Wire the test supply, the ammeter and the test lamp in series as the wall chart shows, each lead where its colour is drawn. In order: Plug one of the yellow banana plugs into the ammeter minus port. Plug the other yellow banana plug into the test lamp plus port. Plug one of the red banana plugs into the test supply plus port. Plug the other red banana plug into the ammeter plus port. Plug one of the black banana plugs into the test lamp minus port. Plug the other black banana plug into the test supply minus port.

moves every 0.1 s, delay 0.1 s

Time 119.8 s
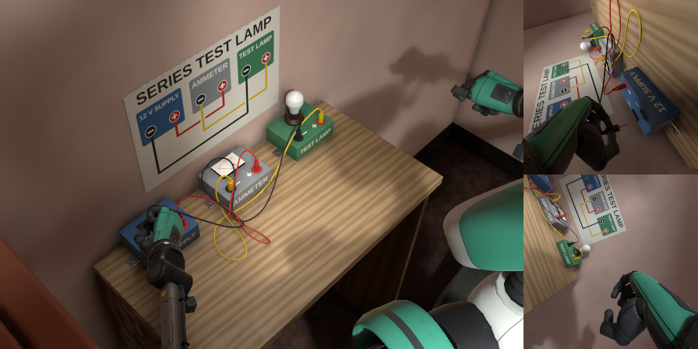C549 R609738502486575565415457531011t517528606i518566607m506544574r490540566l478539560e708714418 L435762439425539553442500418001t518465606i519444608m507455562r489457555l478458551e473721315

L501511501504500499500
L501514501505500499500
L501514500504500499500e500510502
L501513499503500499500e501507499
L500508500
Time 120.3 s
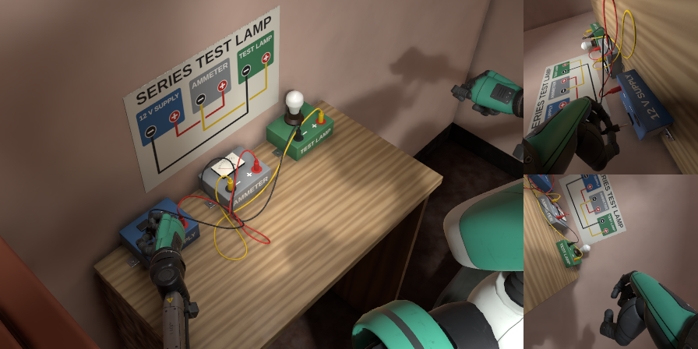C549 R609738502486575565415457531011t517528606i518566607m506544574r490540566l478539560e708714418 L435767439425537555442505418001t518465606i519444608m507455562r489457555l478458551e473725315

L500505500
hold
L500500500
hold
hold
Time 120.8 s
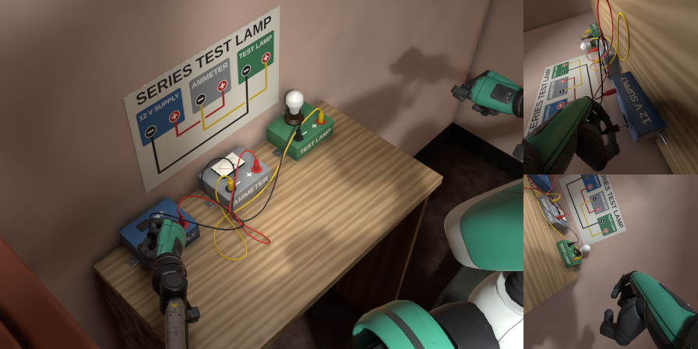C549 R609738502486575565415457531011t517528606i518566607m506544574r490540566l478539560e708713418 L435770440426537556442507419001t518465606i519444608m507455562r489457555l478458551e474727315

L500502500
L500506500
L500508500
L500508500
L500507500
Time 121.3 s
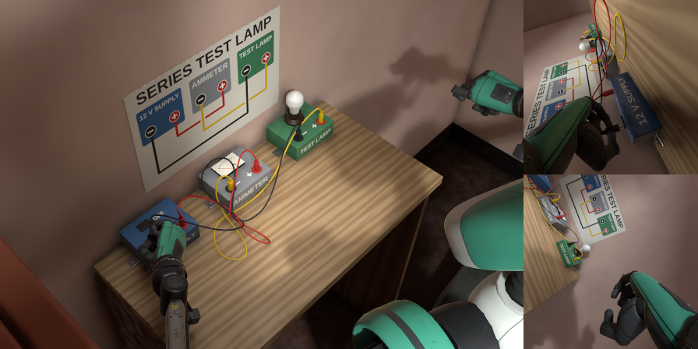C549 R609738502486575565415457531011t517528606i518566607m506544574r490540566l478539560e708713418 L435772440425537556442507419001t518465606i519444608m507455562r489457555l478458551e474729315

L500509499t503486493i503513493r500500501
L500509500t503484491i503515491
L499508500t504482489i504516489
L500506500t504480487i504518487
Lt504478486i505520486
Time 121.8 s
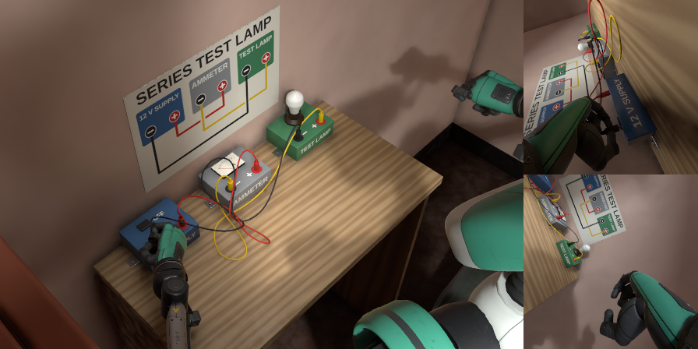C549 R610737502486575565415457531011t517528606i518566607m506544574r490540566l478539560e708713418 L435774440425536556442507419001t517465606i519444608m507455562r490457556l478458551e474732315

Lt504477485i505521485
hold
L500506500
L500508500
L499511501
L499514501
